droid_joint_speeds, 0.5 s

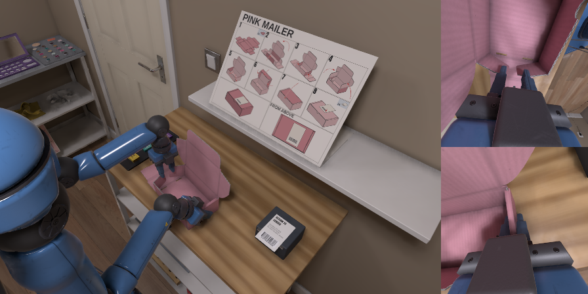R joints -22 -8 99 -21 -56 35, 503 -114 875, 64 -6 -77, -11 -99 -2, 13. L joints -14 15 89 0 -104 -82, 509 109 918, 0 0 -100, -99 11 0, 35. Torso joints 779. Base. Camera 86 -591 1808, 52 50 -70, 69 -72 0

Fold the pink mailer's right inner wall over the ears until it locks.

[0.06, -0.05, 0.08, 0.14, 0.06, -0.07, 1.00, -0.01, 0.00, 0.01, 0.00, 0.00, 0.00, 0.60, 0.001, 0.000, 0.001, 0.002]
